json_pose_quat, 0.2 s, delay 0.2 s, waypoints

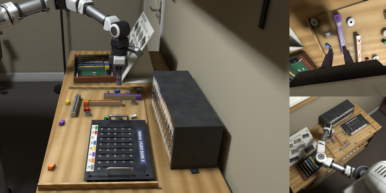R 792 7 890, -1 1 -100, 6 -100 -1, 30. Base. Camera 874 -1287 1462, 2 89 -45, 100 0 5
{"arm": {"position": [0.792, 0.007, 0.890], "rotation": [0.003, -1.000, -0.029, 0.004], "gripper": 0.030}, "base": [0.000, 0.000, 0.000]}

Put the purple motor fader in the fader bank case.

{"arm": {"position": [0.802, -0.011, 0.876], "rotation": [0.001, -1.000, -0.024, 0.001]}}
